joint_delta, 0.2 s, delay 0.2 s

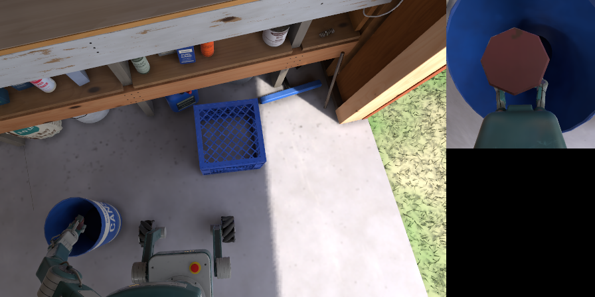R joints -64 110 47 -65 23 -25, 325 461 351, 41 4 -91, -45 -86 -24, 35. Base. Camera 354 -182 1851, 19 -2 -98, -5 -100 1

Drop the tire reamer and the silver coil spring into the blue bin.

R500502496508501491535 B500500500
